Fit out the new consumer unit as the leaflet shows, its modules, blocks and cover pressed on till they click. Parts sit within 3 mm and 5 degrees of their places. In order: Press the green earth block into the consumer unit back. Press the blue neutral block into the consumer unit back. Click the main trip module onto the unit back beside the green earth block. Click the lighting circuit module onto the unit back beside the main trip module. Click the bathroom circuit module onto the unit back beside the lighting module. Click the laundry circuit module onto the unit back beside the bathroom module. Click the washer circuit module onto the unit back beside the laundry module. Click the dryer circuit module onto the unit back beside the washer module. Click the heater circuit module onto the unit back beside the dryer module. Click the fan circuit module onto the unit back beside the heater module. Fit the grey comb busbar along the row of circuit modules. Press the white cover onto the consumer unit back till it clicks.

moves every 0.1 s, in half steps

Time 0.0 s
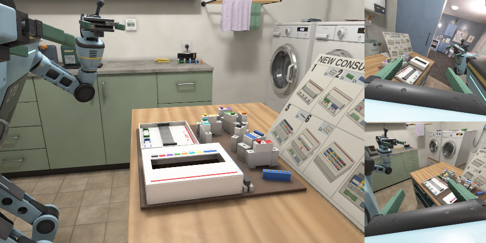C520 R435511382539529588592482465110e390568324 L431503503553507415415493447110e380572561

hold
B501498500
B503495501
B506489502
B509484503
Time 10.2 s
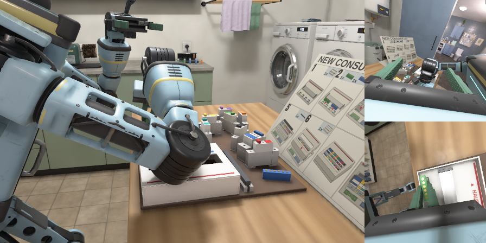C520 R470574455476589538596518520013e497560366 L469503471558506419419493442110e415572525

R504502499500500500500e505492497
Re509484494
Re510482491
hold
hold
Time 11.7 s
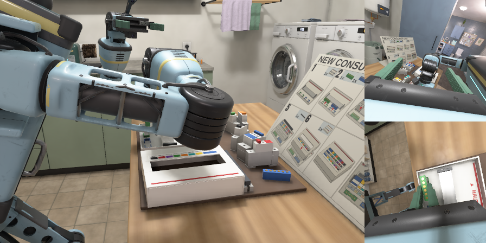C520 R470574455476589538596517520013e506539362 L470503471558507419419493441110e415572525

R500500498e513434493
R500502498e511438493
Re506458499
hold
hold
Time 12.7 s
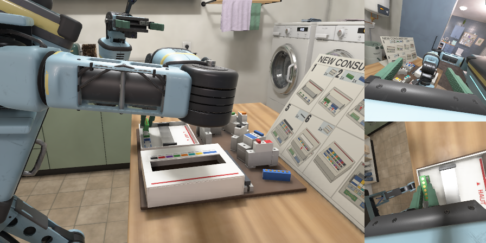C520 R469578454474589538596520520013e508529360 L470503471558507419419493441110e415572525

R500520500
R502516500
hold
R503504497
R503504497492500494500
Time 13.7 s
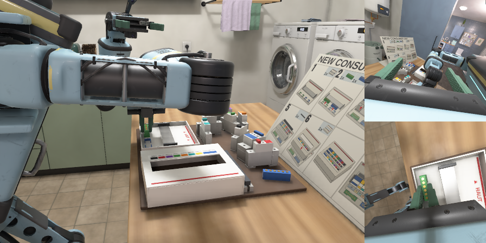C520 R469582454493593535598501517013e508527365 L470503471558507419419493441110e415572525

R498512500
R498516499500500500500
R498520499
R500524498
R498522500
hold
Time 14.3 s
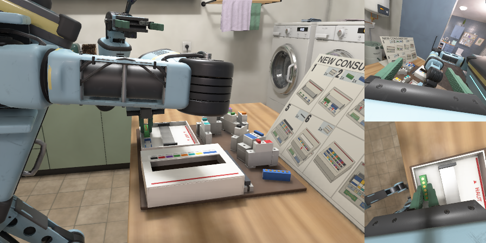C520 R469583454495593537598499517013e508527365 L470503470558507419419493441110e415572525

hold
R498514500
R498506500498500500510
R500504500498500500504
R502496500
R509474494498506500500e503476495
R521452485498514500500e504462483
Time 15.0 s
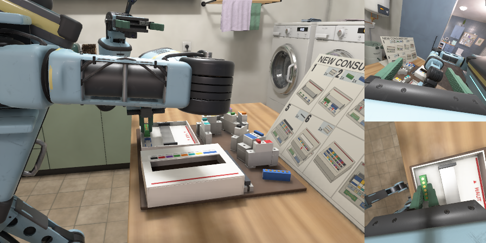C520 R470581453495593536599500516013e508525365 L470503471558507419419493441110e415572525

R545450465500530500500e506466454
R565466446500544500511e505476431
R579482434498550500500
R582484436498552500500
R582486436498554500500
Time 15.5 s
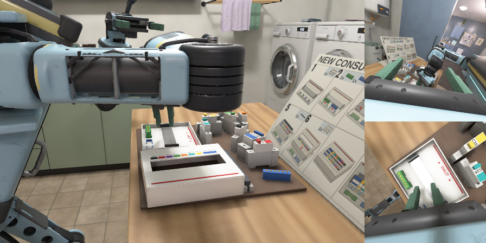C520 R488572439508593535597500476028e508519347 L470503471558507419419493441110e415572525

R580488436500554500500
R579488434500554500500e487488437
R579488434498552500500e486486442
R579486434498552500500e486490448
R581486434498554500500e486492456
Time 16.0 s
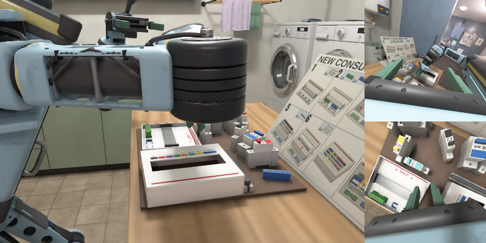C520 R508568423522594527576501435028e505517330 L470503471558507419419493441110e415572525

R579488434500554500500e485490462
R579486432500552500500e485494462
R576488431498552500500e487494472
R577486433498554500500
R579484432500554498500
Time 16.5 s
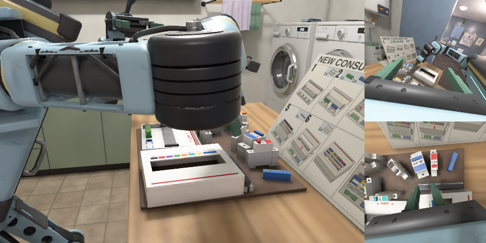C520 R532564402533594511529501404028e501515320 L470503471558507419419493441110e415572525

R577490433500552500500
R577500433498552500500
R570518439498548500500
R546540461500532500500
R522554480500516498500
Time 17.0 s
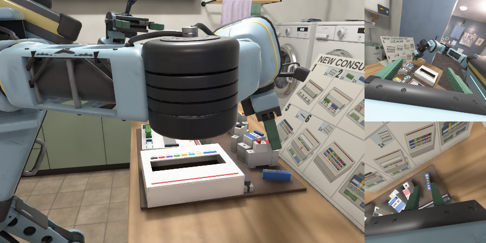C520 R551567386533594496485501401028e500517318 L470503471558507419419493441110e415572525

R506538492500506498500
R502512500500502500500
hold
hold
R500516500e500498498
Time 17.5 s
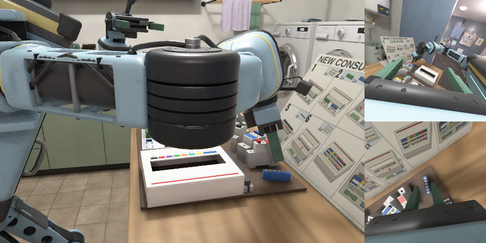C520 R552572385533594494482501402028e500519318 L470503471558507419419493441110e415572525

R500532500498498500500
R500538498
R500540498
R502536500
R500528500500500498479
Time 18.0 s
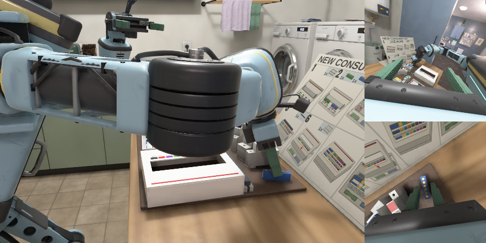C520 R552582385533594494483500401028e501522319 L470503471558507419419493441110e415572525

R500514500
hold
hold
R500498500
R500482500
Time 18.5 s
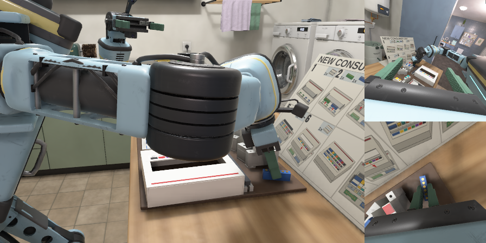C520 R552583385534594494483500401013e501523319 L470503471558507419419493441110e415572525

R500458500500498500500
R497432503
R491414506500494502500
R472416519501480504500e497462495
R448432533501464506500
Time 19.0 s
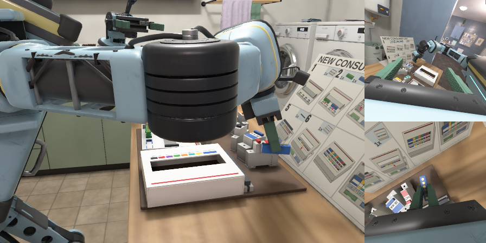C520 R549565387533594497491500400013e500516318 L470503471558507419419493441110e415572525

R428462545503450505500
R418488554504442507500
R412502555504438507500
R411508558504436509500
R408510556504436509500e505500511
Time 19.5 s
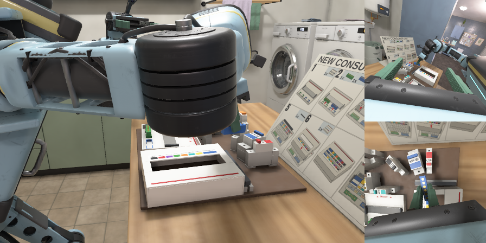C520 R527561401524596516544504410013e500515317 L470503471558507419419493441110e415572525

R408508556504438509500
R408508556504438509500
R406510557504436509500
R408506554504436509500
R407508552504438509500
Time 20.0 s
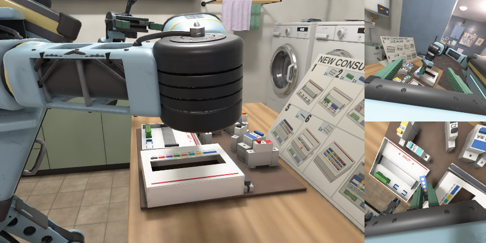C520 R501563416502596527587512451013e503517325 L470503471558507419419493441110e415572525

R409508552506438509500e518506551
R409510550504438507500
R412520547504440507500
R422534543504448507500
R449552528503464505500
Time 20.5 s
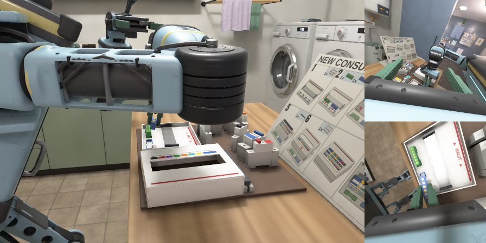C520 R476568430480595525598519506013e508521342 L470503471558507419419493441110e415572525

R475558514503482503500
R491538504500494502500
R498512500
hold
hold
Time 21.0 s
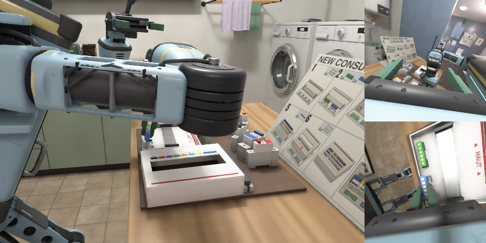C520 R473576432477594524597520514013e508527344 L470503471558507419419493441110e415572525

R507508494501504498500
R510518489503506497500
R506520492502504500500
R503516497
R503510503
